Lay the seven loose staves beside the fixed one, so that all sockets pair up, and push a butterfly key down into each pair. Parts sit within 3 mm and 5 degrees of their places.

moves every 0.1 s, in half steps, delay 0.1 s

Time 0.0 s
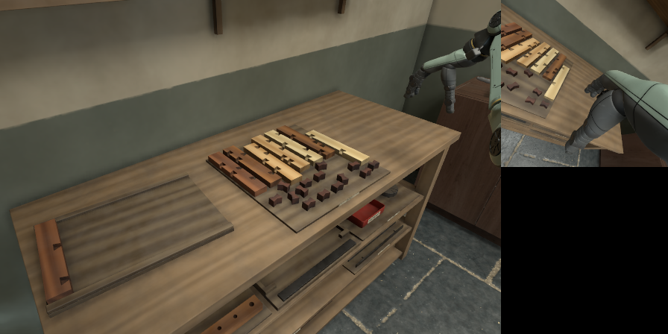C534 R636597481500600500449500586115t519487648i527625649m505626650r484626645e634581385

hold
Rm500498500
Ri497500500m500477498r500488501
Ri495500500m501448482r500451492
Ri493500499m502435455r502429465
Rm502451449r503438437
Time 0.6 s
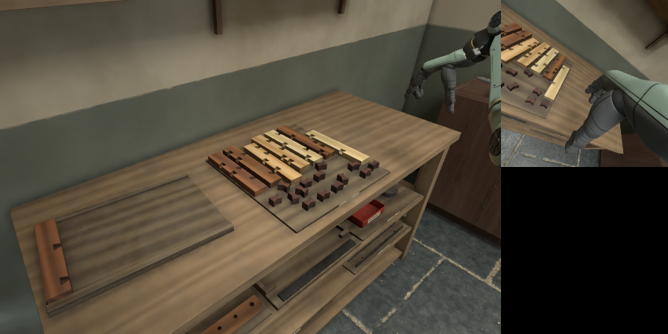C534 R636597481500600500449500586100t519487648i524625649m506587641r483594644e634581385

Rm502478463r503470443
hold
Rm501498492r500500491
Rm500500494r500500498
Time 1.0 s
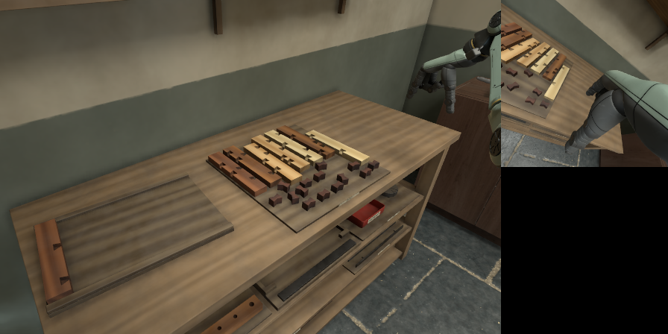C534 R636597481500600500449500586080t520487647i520621650m508553595r486548581e634581385

B501500503
B503500512
B506500525
R496500502 B509500537
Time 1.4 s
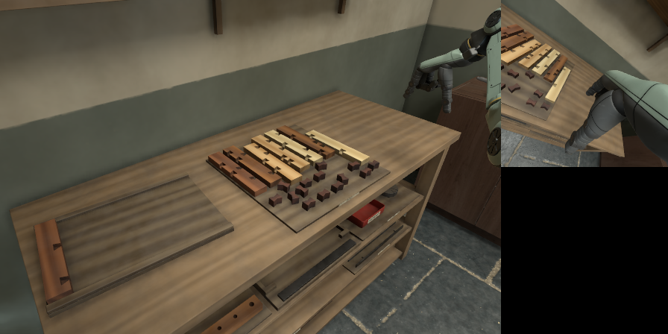C534 R631597482500600500447500585081t520487647i520621650m508553590r486548580e633581386

B511500546
R496500501 B513501553
R497500500 B514501557
B514501557
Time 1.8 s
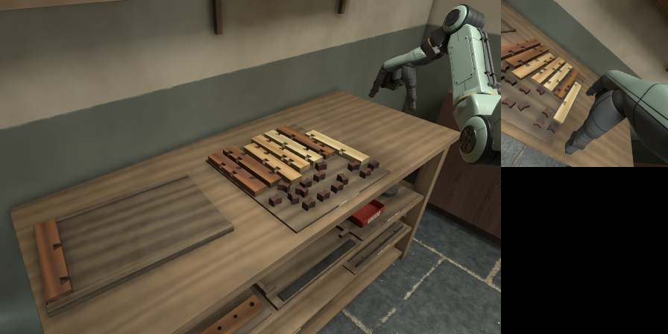C534 R604597485500600500435500576081t520487647i520621650m508553590r486548580e621581390

B514501556
B514501553
B512501547
B510500539
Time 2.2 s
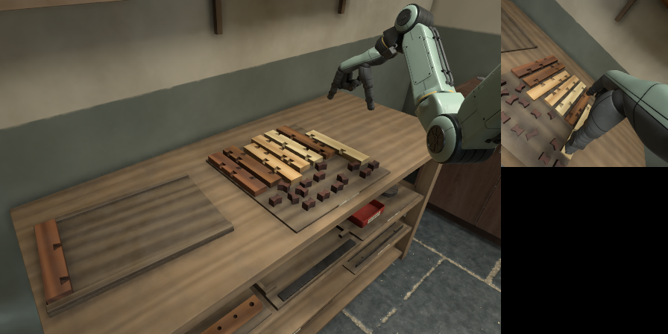C534 R572597483500600500423500563081t520487647i520621650m508553590r486548580e606581392

B507500529
R504498498 B504500517
R506498499 B503500505
B511500493
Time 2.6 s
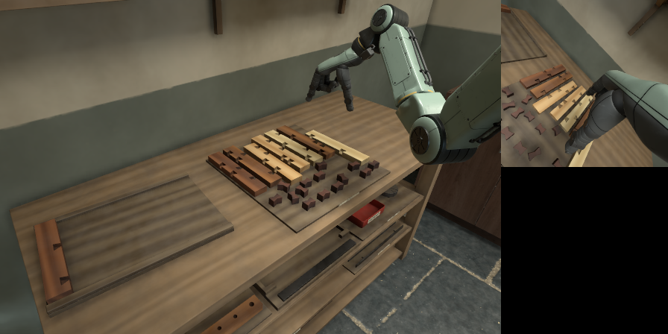C534 R559597480500600500418500557081t520487647i520621650m508553590r486548580e597581392

B524500482
B536499474
R493508508 B543499470
B542499471
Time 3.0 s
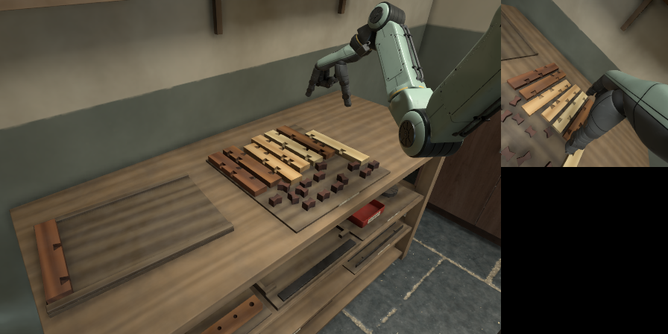C534 R559597490500600500422500562081t520487647i520621650m508553590r486548580e592581399

B535499476
B522500484
R505494493
hold
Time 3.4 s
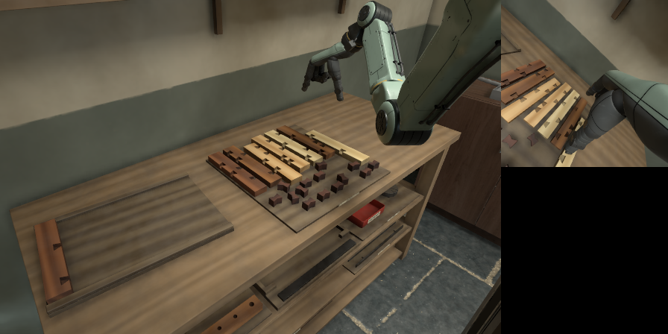C534 R558598503500600500426501567081t520487647i520621650m508553590r486548580e585581410

R501496495
hold
hold
hold
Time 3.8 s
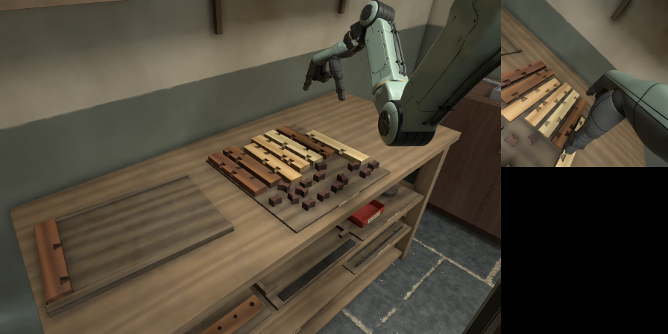C534 R558597501500600500426500567081t520487647i520621650m508553590r486548580e585581410

hold
hold
R495508503503486498500t500502501i500499500
R486518511509472495500t500506501i500495500
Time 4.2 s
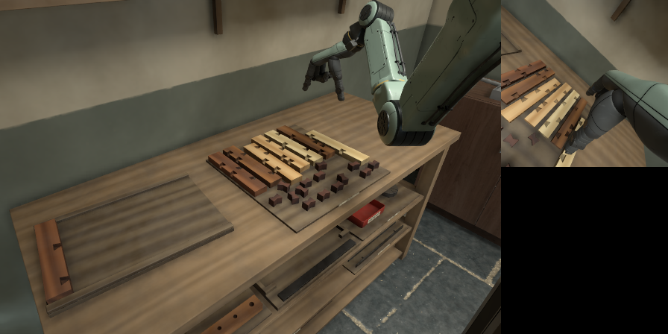C534 R558597502500600500424500566080t520487647i520621650m508553590r486548580e585581410

R479526515512462493500t500509501i500493500
R477530516514454492500t500511501i499494499
R477530516516450495500t500509500
R479530515517450497500t500506499i500495499
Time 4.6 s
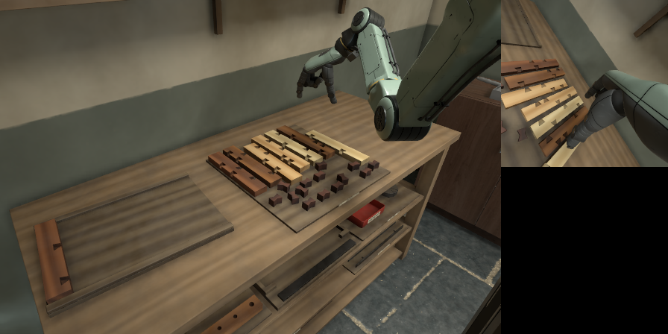C534 R553603505504599511408500538064t520498650i520610651m508553590r486548580e584579413

R479532515517450497500t500505498i500493499
R480532517518450499500t500507500i500491500
R480534517517450501500t500509500i500490500
R480532517518450503500t500511500i500489500
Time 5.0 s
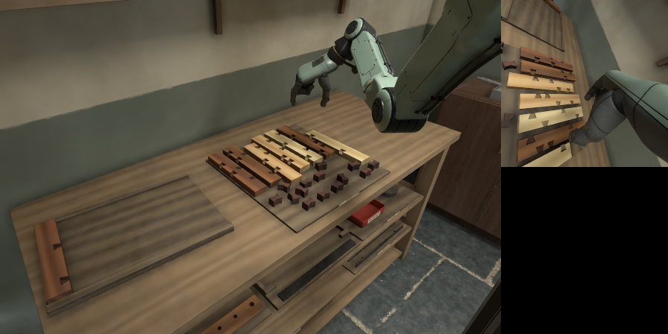C534 R548611510499597524400499500053t520505649i519602650m508553590r486548580e584576417

R480532517516450504500t500511500i500489500
R481532518517450506500t500511500i500495500
R482530517516452507500t500510500i500496500
R485530518513456506500i501491499m500500499r500500499
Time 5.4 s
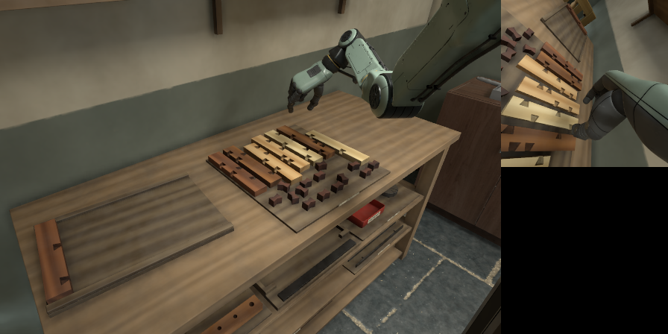C534 R543618514484593533408498461034t520518649i520591650m508553590r486548580e583571424

R488524514511462507500t500498500i500498500m500499500
R490518511509470507500t500499500m500500501
R494510506505484504500t500501500m500500501
R498502501503494501500r500500501
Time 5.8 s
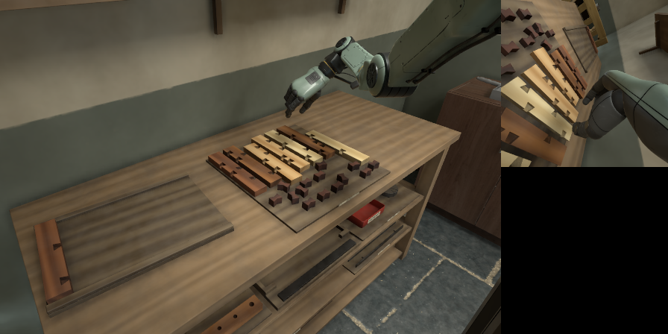C534 R540623517470589534421497438031t520520649i520588650m508552590r486548579e583562434

R500500500
hold
hold
R500506500e500508500
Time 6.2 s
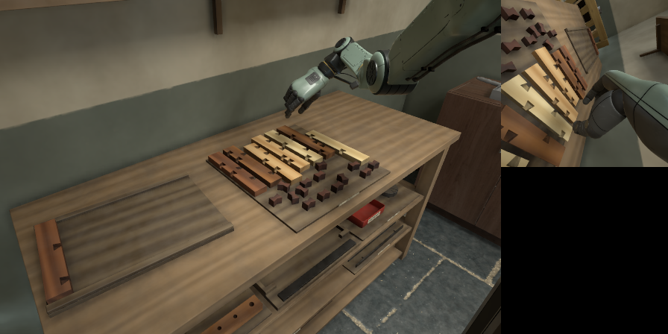C534 R540623517469589534422497437028t520523649i520589650m508552590r486548580e583561435

R500520500e500520500
R500534500e500534500
R500546500e500540500
R500552500e500540500
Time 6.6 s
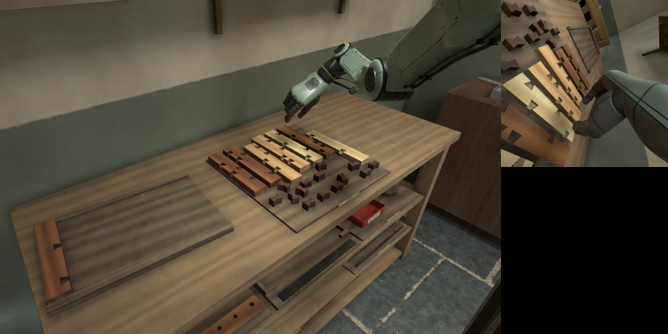C534 R540629517469589534422497437028t520523649i520589650m508552590r486548580e583565435

R500544500e500540500
R500538500e500540500
R499538498e500540500
R500538500e500540500
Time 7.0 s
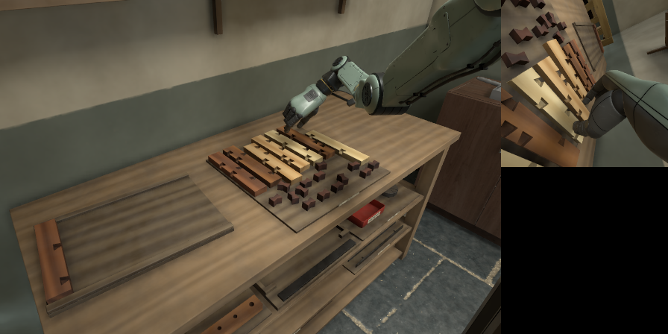C534 R540639517469589534422497437028t520523649i520589650m508552590r486548580e583574435

R500538500e500540500
R500536500e500540500
R500524500e501540497
R500510500e499524498
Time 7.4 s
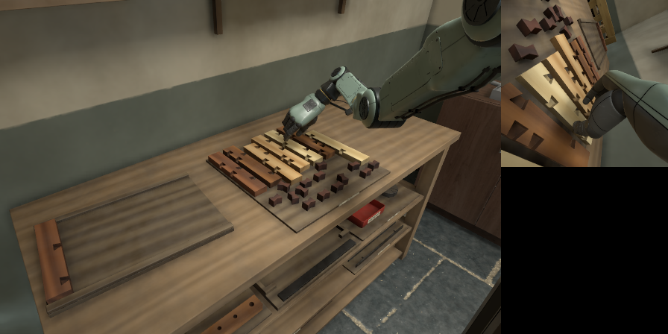C534 R540647517469589534422497437028t520523649i520589650m508552590r486548580e583583435

hold
hold
hold
hold
R499510498
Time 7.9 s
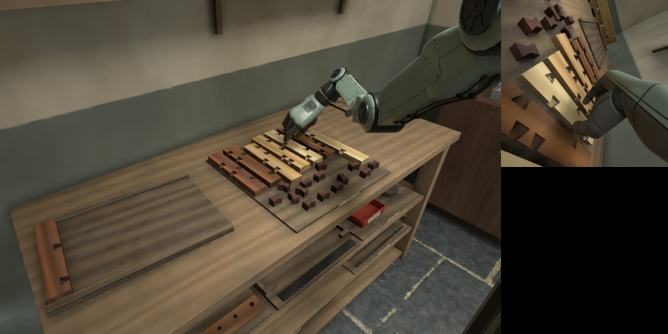C534 R540648517469589534422497437028t520523649i520589650m508552590r486548580e583586435

R501520497
R501522497
R500520500
R500516500499500498500
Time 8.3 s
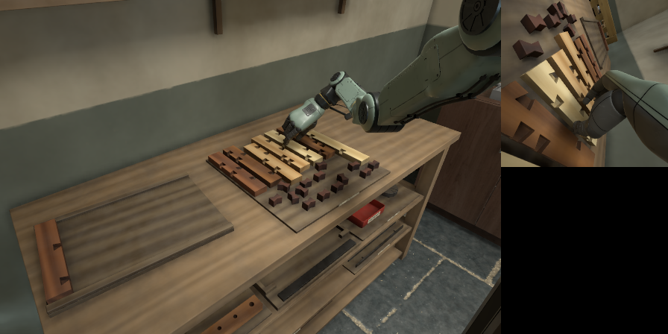C534 R540651517469589534422497437028t520523649i520589650m508552590r486548580e583586435

R500510500t500498500i500502500
R500504500500500500500t500497500i500503500
hold
R500500500t500497500
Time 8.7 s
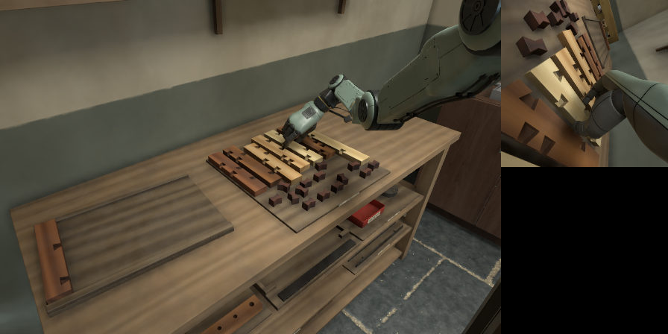C534 R540654517470589534422497437030t520522649i520590650m508552590r486548580e582585436

Rt500497500
R499500498t500494500i500503500
Rt500494500
Rt500494500
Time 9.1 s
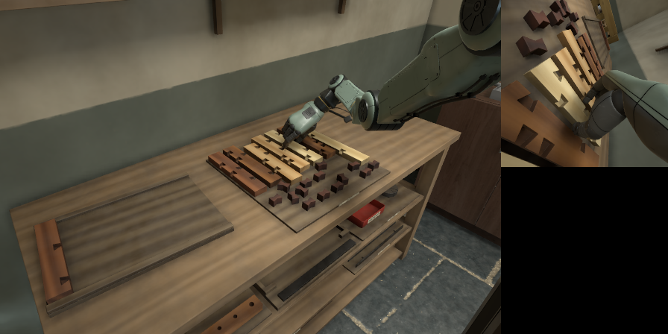C534 R540654517470589534422497437034t520519649i520592650m508552590r486548580e582585436

hold
R500500500
R500502500t500502500i500498500
Rt500504500i500497500m500500499r500500499
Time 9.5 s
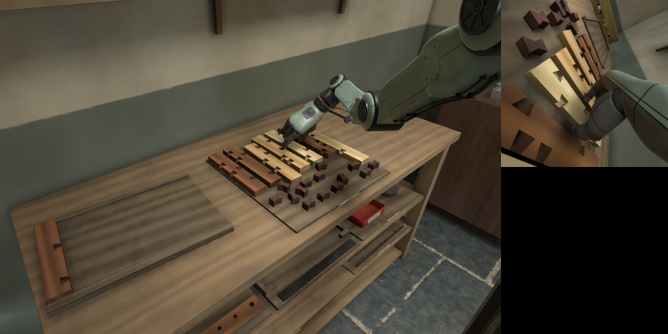C534 R540654517470589534422497437040t520515649i520594650m508552590r486548580e582585436

R500502500t500511499i500492499m500500497r500500497
R500508500t501517498i501485498m500499496r500500496
R501512502t502524496i503478496m500500496
Rt500499501i500503501m500500502r500500502
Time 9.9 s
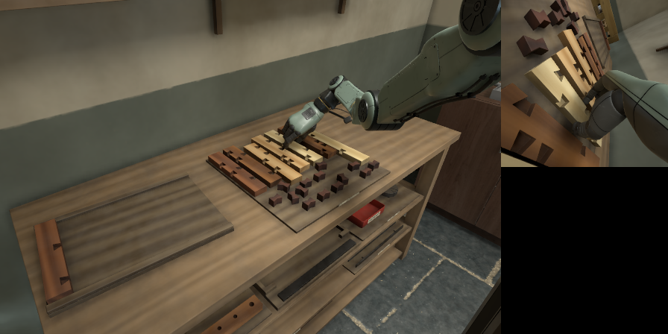C534 R540655517470589534422497437028t519523648i520588649m508552587r486548578e582585436

R500506500t500497501
Rt500501500i499498500
Rt501511498i501487498m500500499r500500499
Rt502520496i503479496m500500496r500500496
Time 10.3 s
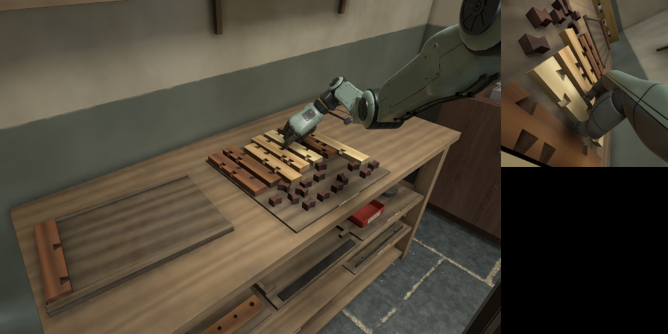C534 R540656517470589534422497437030t519522649i520590650m508552589r486548579e582584437

Rt502523495i503477495
Rt502524495i503477495m500500496r500500496
R500492500m500500496r500500497
R500480500m500500496r500500497
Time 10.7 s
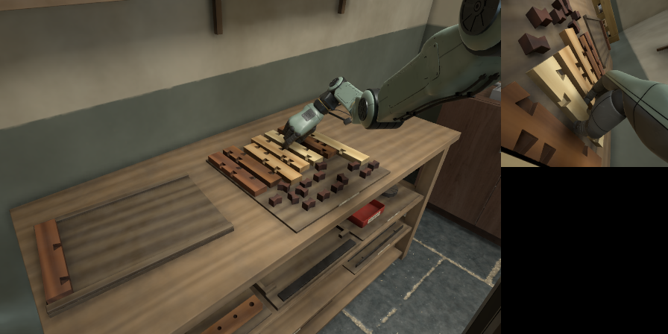C534 R540656517470589534422497437026t520524648i520587650m508552585r486548575e582584437

R500468500m500500496r500501497
R500462500
R500466500m500500496r500501497
R499476498
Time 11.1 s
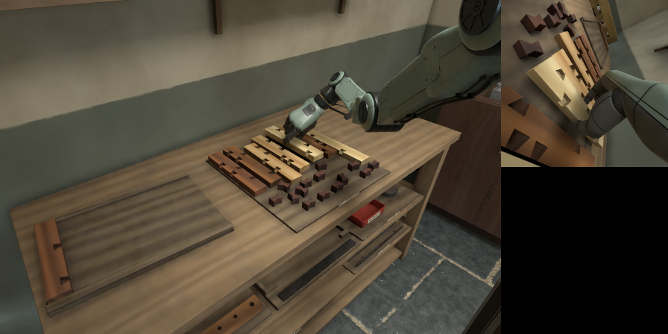C534 R540650517470589534422498438026t520524648i520587650m508552580r486549571e582586435

R500488500t501523495m500501497r500501497
R500494500
hold
Rm500501499r500502499
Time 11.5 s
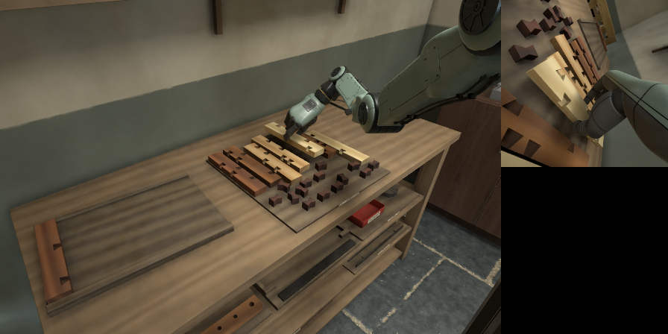C534 R540646517470589534422497437027t520524648i520587650m508553576r486550568e582586435

hold
hold
R483484482
R460472463
R433478442
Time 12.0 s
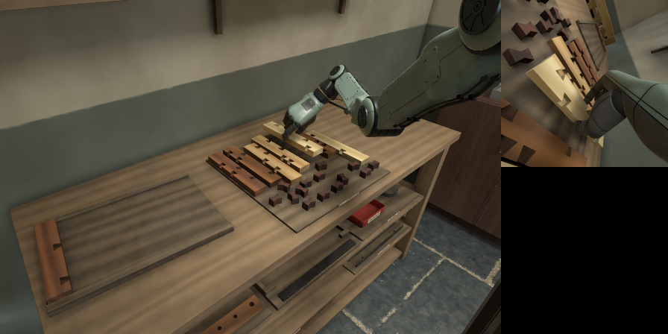C534 R537644515470589534422497438027t519524648i520587650m508554576r486552567e582588433

R415492427500502500500
R407500420
R406500419
R406500419
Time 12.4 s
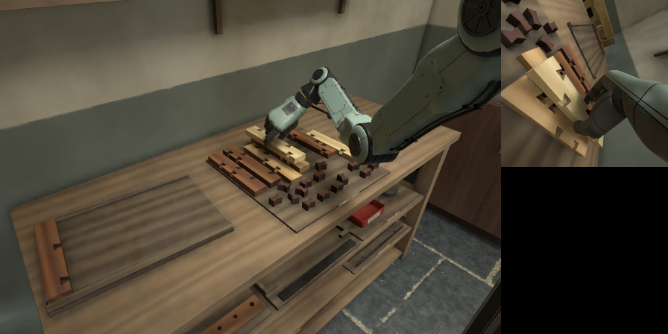C534 R518642498471589534421498438027t519524648i520587650m508554576r486552567e575599420

R406500419499502503500
R407498420
R406498419
R407498420500500500500
